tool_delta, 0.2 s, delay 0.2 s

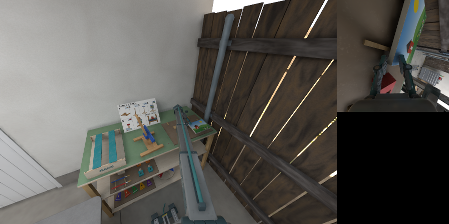R 235 816 987, 61 71 -36, 57 -70 -44, 30. Base. Camera 856, 0 55 83, 100 0 0

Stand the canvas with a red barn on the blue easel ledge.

R496519483503506509470
